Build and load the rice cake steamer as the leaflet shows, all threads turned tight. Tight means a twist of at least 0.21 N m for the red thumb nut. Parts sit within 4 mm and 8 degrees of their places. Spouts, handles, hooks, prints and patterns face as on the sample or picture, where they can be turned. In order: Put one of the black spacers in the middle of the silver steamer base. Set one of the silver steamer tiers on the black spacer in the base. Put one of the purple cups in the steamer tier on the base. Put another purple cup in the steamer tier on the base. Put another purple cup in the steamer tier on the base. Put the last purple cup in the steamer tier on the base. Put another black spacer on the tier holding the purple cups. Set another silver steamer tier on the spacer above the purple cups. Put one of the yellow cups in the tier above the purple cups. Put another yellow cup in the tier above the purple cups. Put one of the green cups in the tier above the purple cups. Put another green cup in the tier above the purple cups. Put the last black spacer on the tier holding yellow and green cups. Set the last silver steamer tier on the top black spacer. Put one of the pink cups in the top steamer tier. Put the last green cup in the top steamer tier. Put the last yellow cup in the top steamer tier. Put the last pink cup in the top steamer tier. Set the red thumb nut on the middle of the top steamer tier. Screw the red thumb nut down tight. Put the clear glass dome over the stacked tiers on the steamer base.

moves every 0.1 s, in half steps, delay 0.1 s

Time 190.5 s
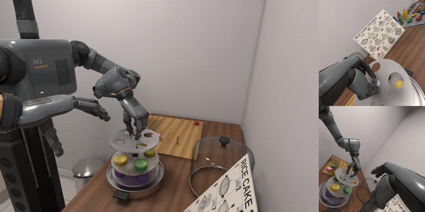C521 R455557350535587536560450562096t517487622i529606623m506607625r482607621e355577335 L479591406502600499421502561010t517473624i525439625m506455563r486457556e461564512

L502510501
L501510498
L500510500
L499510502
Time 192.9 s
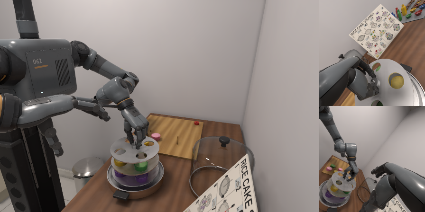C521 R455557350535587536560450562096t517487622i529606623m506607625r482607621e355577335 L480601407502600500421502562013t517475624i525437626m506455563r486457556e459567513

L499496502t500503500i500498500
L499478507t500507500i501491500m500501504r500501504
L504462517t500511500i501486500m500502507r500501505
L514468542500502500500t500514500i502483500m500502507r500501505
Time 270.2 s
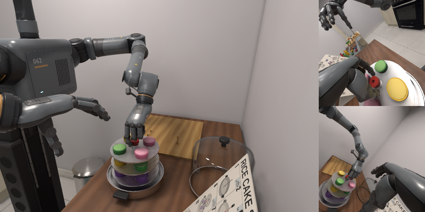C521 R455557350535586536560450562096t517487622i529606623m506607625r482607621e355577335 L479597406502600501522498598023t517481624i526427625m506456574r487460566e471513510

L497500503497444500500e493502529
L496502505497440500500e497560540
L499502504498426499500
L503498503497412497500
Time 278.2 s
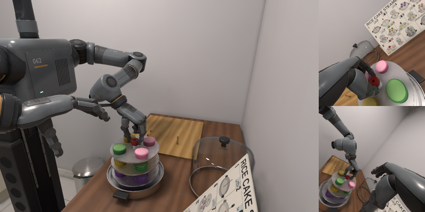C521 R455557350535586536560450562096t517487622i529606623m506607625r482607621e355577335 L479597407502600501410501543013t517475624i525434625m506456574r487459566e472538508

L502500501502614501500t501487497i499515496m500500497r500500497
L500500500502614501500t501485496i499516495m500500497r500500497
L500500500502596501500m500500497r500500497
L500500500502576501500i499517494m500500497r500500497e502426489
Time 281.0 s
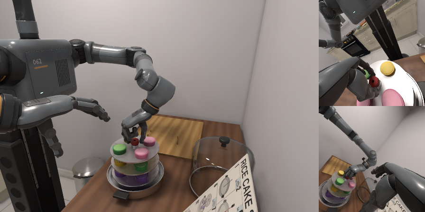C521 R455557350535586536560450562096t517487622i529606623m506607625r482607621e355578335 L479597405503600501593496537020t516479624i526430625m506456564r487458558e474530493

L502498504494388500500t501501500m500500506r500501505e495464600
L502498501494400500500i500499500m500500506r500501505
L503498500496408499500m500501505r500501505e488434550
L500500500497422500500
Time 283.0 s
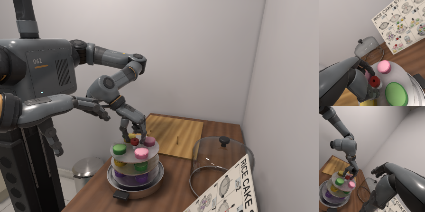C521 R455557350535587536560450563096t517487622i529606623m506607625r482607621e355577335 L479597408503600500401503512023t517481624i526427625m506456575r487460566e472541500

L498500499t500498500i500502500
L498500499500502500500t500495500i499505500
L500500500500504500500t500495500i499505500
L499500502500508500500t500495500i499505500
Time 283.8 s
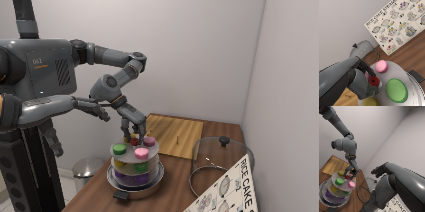C521 R455557350535586536560450562096t517487622i529606623m506607625r482607621e355577335 L478597407502600501406502535014t517474624i525432626m506456575r487460566e472539504

L503500500502614501500t501486496i499516495m500500497r500500497e487448569
L501500498502614501500t501485496i499517495m500500497r500500497
L501498498502596501500t501485496i498517495m500500497r500500497
L501498498502576501500m500500497r500500497e502428489
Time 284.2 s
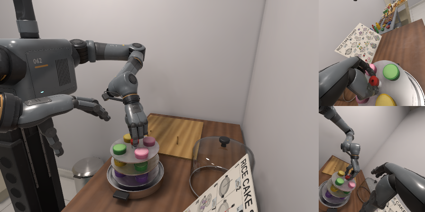C521 R455557350535587536560450562096t517487622i529606623m506607625r482607621e355577335 L479597407502600501469500595012t516473623i525433625m506456571r487460563e470526518

L501498498502568501500t503485496m500500497r500500497
L501498498502564501500m500500497r500500497
L503498497500562500500e505486473
L503498497502560501500m500500497r500499498e508542485
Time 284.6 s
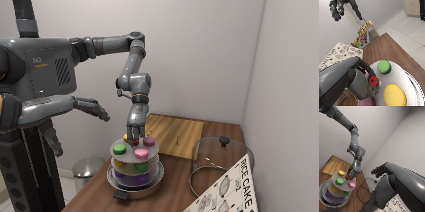C521 R455557350535587536560450562096t517487622i529606623m506607625r482607621e354577336 L479597406503600501512499599012t516473623i525434625m506456568r487460559e471515513

L500498497503562500500e509574487
L501500498503576500500e509574468
L498500499504596501500m500499498r500499498
L497500497504610501500
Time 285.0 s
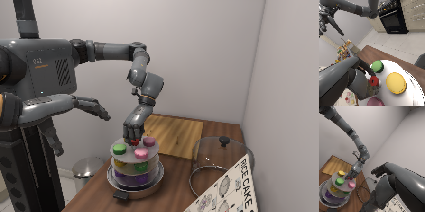C521 R455557350535587536560450563096t517487622i529606623m506607625r482607621e355577335 L479597406503600500569498573012t516473623i525434625m506456565r487458558e473530505

L497500497504616501500
L496500499504618501500e498508384
L494500500506618500500e491488383
L494498500506592500500
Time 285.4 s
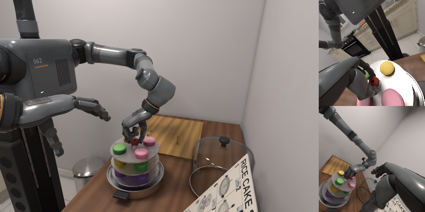C521 R455557350535587536560450563096t517487622i529606623m506607625r482607621e355577335 L478597406502600499600498493013t516474623i525434625m506455564r487458556e473532482

L496498499504544501500
hold
L497498500501502498500
hold
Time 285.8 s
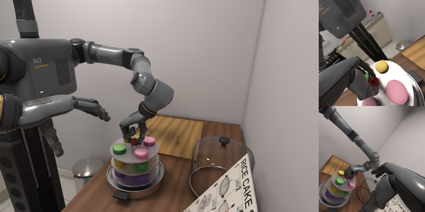C521 R455557350535587536560450563096t517487622i529606623m506607625r482607621e355577335 L478597406502600500597498474013t517474624i525434625m506455564r487458556e472532477

L497498500501498498500t501492498i499508498
L497498500501494498500t501500500i500501500
L500498500500486500500t500501500i500499500
L500498500498474499500t500501500i500498500
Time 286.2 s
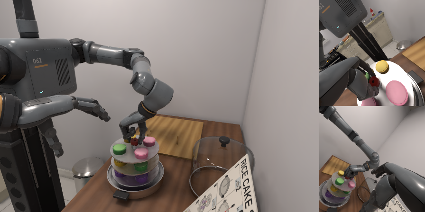C521 R455557350535587536560450562096t517487622i529606623m506607625r482607621e355577335 L478597406502600501597498477015t517476624i525434625m506455564r487458556e472532477

L502500501498448499500t500501500i500498500e509496545
L504500501498414499500t500502500i500497500
L506500502497394500500t501505500i501495500m500501504r500501504e508488600
L505500504496388499500m500500506r500501505
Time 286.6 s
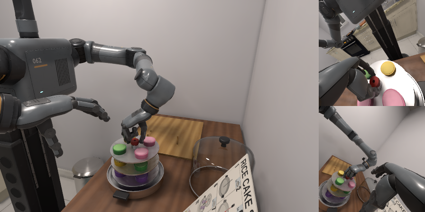C521 R455557350535586536560450562096t517487622i529606623m506607625r482607621e355577335 L479597405503600501593497536020t516479624i526430625m506455565r487458557e474531492

L502498504496392499500t500502500m500500506r500501505e495470597
L500498503494400500500m500500506r500501506
L502498501496408499500t500499500m500501505r500501505e488444559
L502500501497420500500e489436533
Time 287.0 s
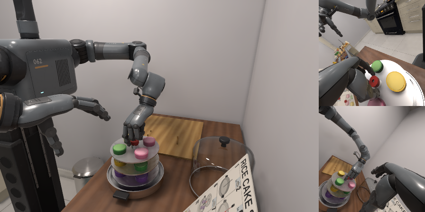C521 R455557350535587536560450563096t517487622i529606623m506607625r482607621e355578335 L479597406503600501550497587023t517481624i526427625m506456572r487460564e473525507

L500500503497430500500m500500502r500500502
L497500503497436500500e491496532
L496500502497434500500e492568546
Re498498499 L497502503496424499500e489612543
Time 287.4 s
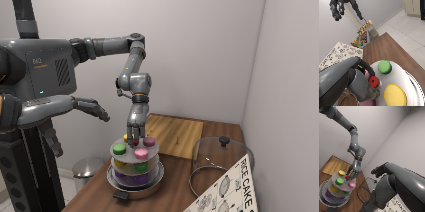C521 R455557350535586536560450562096t517487622i529606623m506607625r482607621e355577335 L479597406502600502500498600022t517480624i526427625m506456575r487460567e471517514

L503500505497416497500
L502498504497404497500
L497500500497396497500
L498498499497424497500
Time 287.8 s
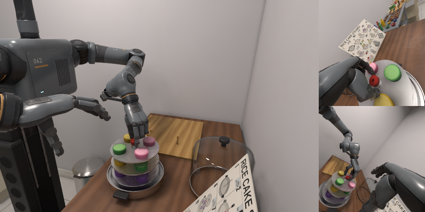C521 R455557350535587536560450563096t517487622i529606623m506607625r482607621e355577335 L479597407502600501430501571022t517480624i526427625m506456575r487460567e469540516

L501500498498466499500
hold
hold
hold
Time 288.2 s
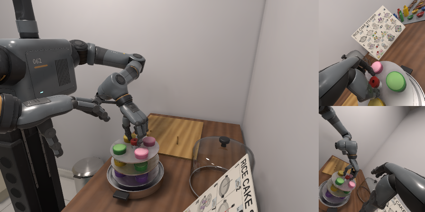C521 R455557350535587536560450562096t517487622i529606623m506607625r482607621e355577335 L479597407502600500420502560022t517480624i526427625m506456575r487460567e469542513

hold
hold
Lt500495500i500506500
L500502503500502500500
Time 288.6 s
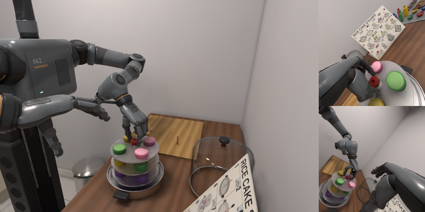C521 R455557350535586536560450562096t517487622i529606623m506607625r482607621e355577335 L479597407502600500420502560022t517480624i526427625m506456575r487460567e469542513

L500500503500504500500t500495500i499506500
L500500500500508500500t500495500i500502500
L500500500500520500500t500499500i500504499
L500500500502536501500t501492498i499511497m500500499r500500499
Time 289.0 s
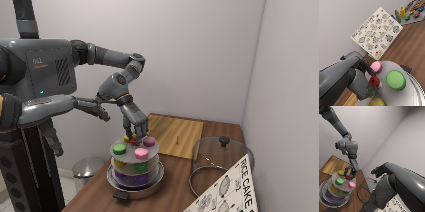C521 R455557350535586536560450562096t517487622i529606623m506607625r482607621e355577335 L479597407503600500426502567015t517476624i525431626m506456575r487460567e469541515

L503500500503562500500t501485496i498517495m500500497r500500497
L501500498503584500500t501485496i499517495
L500500500502588501500t501483495i498518494m500500497r500500497e505428510
L501500498502582501500t502482495i499520493m500500497r500500497
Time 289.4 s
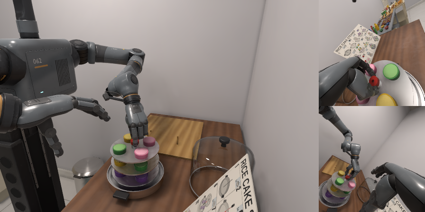C521 R455557350535587536560450562096t517487622i529606623m506607625r482607621e355577335 L479597407503600501472500596012t516473623i525433625m506456572r487460564e469531519

L501500498502576501500t502482494i498521492m500500497r500500497
L501500498502574501500m500500497r500500497
L501500498503572500500i498520493m500500497r500500497e509506468
L500498500502554501500
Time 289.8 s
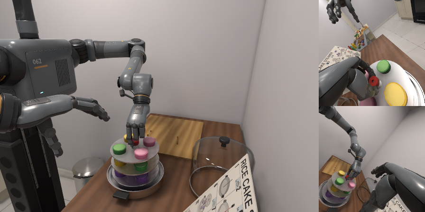C521 R455557350535586536560450562096t517487622i529606623m506607625r482607621e355577335 L479597406503600500521499598012t517474623i525434625m506456568r487460560e471523515

Lt501480494m500500497r500499498e502520491
L500498500502506501500
hold
Lm500499498r500499499
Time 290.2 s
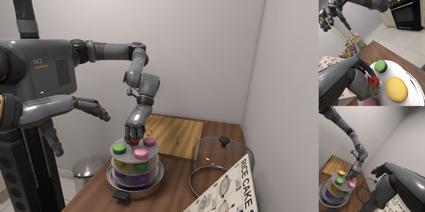C521 R455557350535587536560450562096t517487622i529606623m506607625r482607621e355577335 L479597406502600500537499593012t517474623i525434625m506456565r487459558e472527512

L502498501501514498500
L499498502501532498500
L499500502502544501500
L500500500502548501500
